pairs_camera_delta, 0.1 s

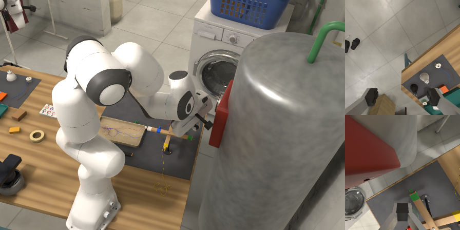R 97 49 1391, 27 68 68, -71 61 -34, 0. L -803 -472 1760, -3 66 75, 55 64 -54, 80. Camera 1218, 7 -69 -72

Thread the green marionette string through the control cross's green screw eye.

R: position x=-1 y=+6 z=-4 rotation rx=-2.1 ry=-1.8 rz=-0.6 | L: position x=+0 y=+0 z=+0
